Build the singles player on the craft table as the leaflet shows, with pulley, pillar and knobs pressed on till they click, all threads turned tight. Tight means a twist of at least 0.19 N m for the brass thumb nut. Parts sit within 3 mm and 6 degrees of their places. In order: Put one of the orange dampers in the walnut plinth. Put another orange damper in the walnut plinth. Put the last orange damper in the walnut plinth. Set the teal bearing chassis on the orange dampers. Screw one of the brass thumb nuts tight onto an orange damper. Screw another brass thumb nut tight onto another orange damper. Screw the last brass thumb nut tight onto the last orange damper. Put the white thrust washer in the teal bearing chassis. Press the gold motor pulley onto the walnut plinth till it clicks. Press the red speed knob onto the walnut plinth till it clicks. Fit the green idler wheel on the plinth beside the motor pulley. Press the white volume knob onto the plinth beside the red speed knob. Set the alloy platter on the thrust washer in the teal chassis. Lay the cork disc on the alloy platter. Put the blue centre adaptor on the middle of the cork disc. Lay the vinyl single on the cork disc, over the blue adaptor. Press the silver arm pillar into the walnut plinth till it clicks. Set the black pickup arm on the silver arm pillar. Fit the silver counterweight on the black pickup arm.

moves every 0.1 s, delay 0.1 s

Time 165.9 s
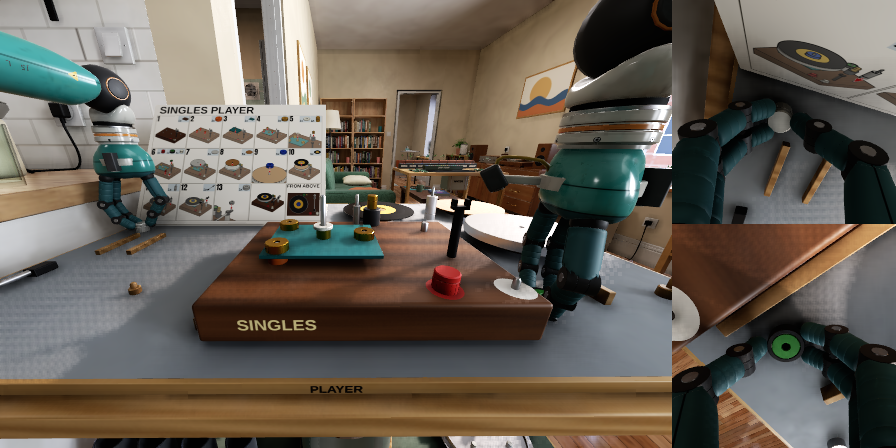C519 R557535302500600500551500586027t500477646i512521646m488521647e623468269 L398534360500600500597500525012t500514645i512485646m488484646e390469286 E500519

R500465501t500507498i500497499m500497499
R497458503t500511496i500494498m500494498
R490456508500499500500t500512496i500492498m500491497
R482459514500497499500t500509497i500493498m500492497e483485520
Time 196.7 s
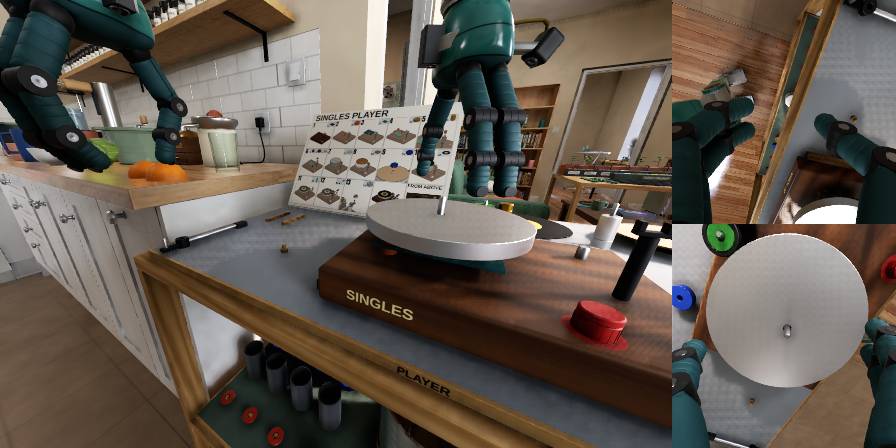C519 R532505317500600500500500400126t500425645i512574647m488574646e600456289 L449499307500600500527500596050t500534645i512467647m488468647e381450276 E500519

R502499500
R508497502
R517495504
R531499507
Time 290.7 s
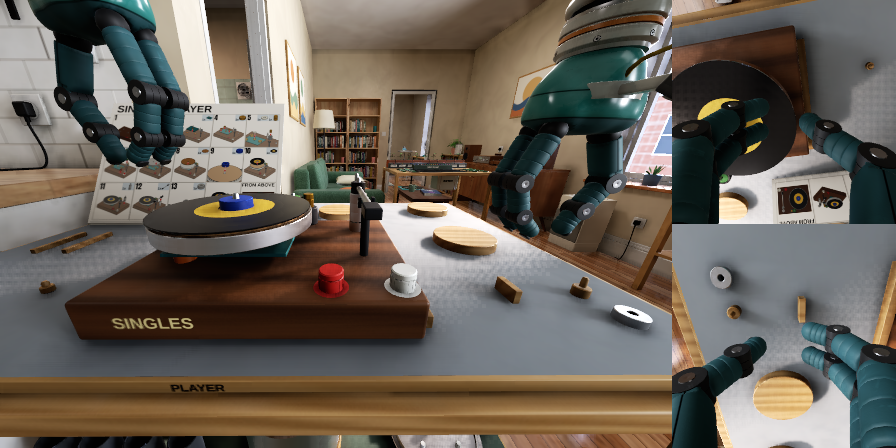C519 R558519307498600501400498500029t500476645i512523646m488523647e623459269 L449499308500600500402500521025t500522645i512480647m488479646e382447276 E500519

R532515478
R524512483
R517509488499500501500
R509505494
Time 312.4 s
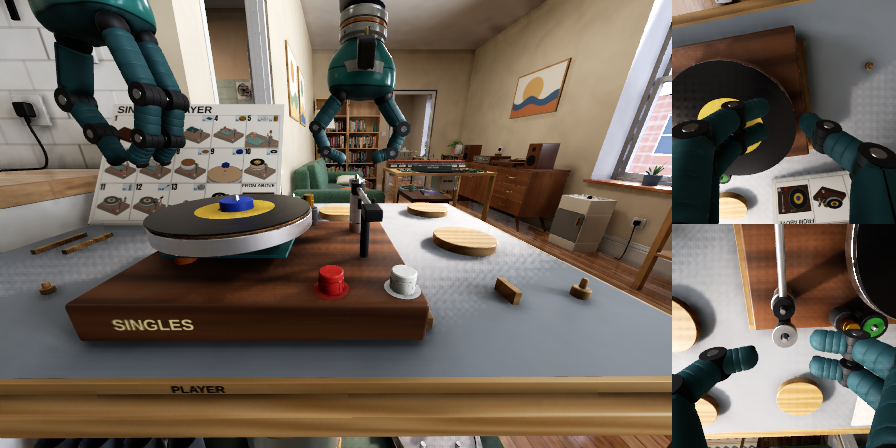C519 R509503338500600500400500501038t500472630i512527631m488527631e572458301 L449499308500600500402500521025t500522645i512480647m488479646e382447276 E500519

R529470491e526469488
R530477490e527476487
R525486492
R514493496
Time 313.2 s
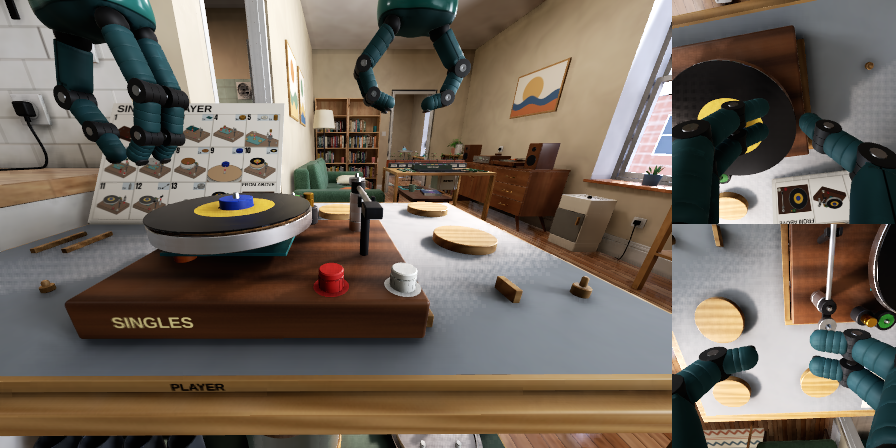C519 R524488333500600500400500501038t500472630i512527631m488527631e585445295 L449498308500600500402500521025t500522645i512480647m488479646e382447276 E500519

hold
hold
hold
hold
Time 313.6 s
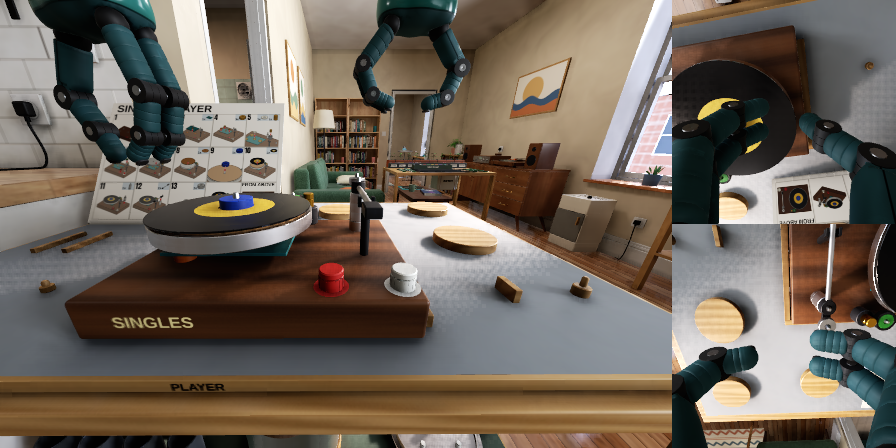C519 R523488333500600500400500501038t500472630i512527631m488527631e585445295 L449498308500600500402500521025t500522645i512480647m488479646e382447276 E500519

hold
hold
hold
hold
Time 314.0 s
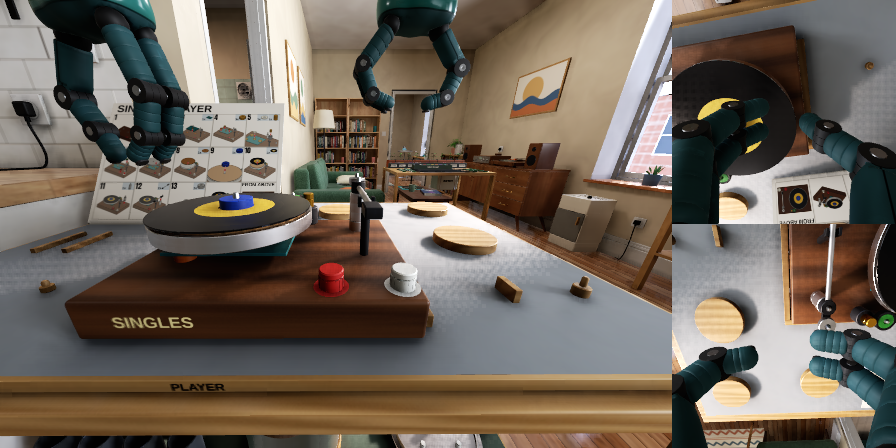C519 R523488333500600500400500501038t500472630i512527631m488527631e585445295 L449498308500600500402500521025t500522645i512480647m488479646e382447276 E500519

done
